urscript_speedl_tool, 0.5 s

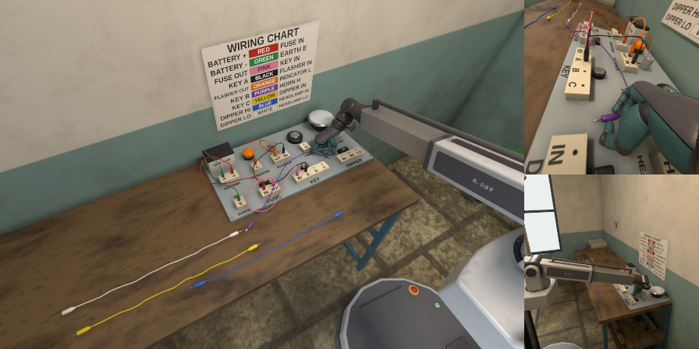R 246 832 803, 8 94 -34, -100 8 0, 4, tips 17 30 104, 18 63 103, 7 35 83, -8 30 74, -18 31 66. Base. Camera 841, -2 76 65, 100 3 0

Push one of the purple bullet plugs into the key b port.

speedl(in_tool([-0.003, -0.005, 0.011, 0.00, 0.00, 0.00]), a=5)
rq_move(255)
set_thumb([0.000, 0.010, 0.000])
set_index([0.003, -0.015, -0.003])
set_middle([-0.002, 0.000, 0.002])
set_ring([0.001, 0.001, 0.002])
set_little([-0.001, 0.000, 0.004])
set_base([0.000, 0.000, 0.000])
